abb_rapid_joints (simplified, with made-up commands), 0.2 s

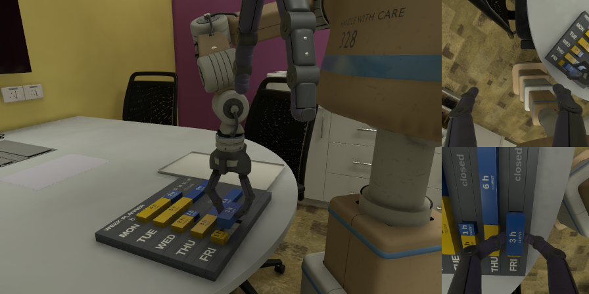R joints 79 11 -109 99 -71 -15 36, 312 -122 66, 0 0 -100, -79 61 0, 24, tips 0 -21 145, 0 19 146. L joints 128 25 -103 107 -84 33 -100, 359 199 369, 0 0 -100, 0 -100 0, 126, tips 0 75 146, 0 -74 147. Torso joints 544. Base. Camera 454 455 399, -20 -93 -30, -98 21 -1
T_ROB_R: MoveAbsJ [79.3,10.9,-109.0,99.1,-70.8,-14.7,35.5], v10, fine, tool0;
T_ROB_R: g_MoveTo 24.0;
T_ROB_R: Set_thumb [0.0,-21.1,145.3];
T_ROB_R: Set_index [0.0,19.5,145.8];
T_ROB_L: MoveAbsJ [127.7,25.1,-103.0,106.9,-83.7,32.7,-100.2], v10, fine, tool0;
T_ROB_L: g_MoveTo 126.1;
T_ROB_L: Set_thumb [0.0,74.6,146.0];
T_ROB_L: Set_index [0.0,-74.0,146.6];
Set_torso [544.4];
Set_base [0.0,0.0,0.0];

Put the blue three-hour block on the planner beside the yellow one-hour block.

T_ROB_R: MoveAbsJ [79.2,11.4,-109.1,99.4,-70.7,-14.8,35.4], v20, fine, tool0;
T_ROB_R: g_MoveTo 9.0;
T_ROB_R: Set_thumb [0.0,-5.6,139.2];
T_ROB_R: Set_index [0.0,-5.2,135.8];
